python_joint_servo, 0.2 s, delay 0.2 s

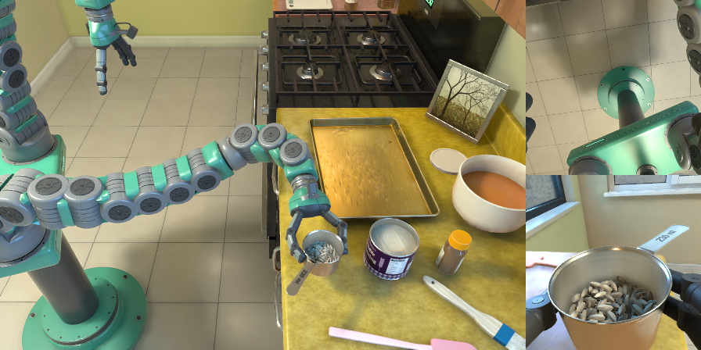R joints 25 32 -13 -8 -82 34 159, 774 -650 88, -14 -96 -26, -99 15 -1, 74, tips 0 -48 145, 12 44 146, -12 43 146. L joints -38 6 0 11 0 39 99, 429 -82 267, 0 0 -100, -49 -87 0, 126, tips 0 75 145, 12 -74 147, -12 -74 147. Camera 505 -1095 785, 22 70 -68, 95 -31 0
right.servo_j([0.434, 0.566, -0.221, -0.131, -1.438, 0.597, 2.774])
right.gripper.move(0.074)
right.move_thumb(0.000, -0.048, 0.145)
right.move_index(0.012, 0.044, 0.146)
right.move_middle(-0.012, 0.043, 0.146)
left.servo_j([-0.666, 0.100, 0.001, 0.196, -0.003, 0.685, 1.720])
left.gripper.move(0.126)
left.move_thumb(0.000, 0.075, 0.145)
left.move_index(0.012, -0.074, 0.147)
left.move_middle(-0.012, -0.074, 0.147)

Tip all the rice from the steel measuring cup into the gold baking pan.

right.servo_j([0.437, 0.566, -0.227, -0.133, -1.439, 0.594, 2.765])
right.gripper.move(0.060)
right.move_thumb(0.000, -0.011, 0.138)
right.move_index(0.012, 0.012, 0.140)
right.move_middle(-0.012, 0.013, 0.140)
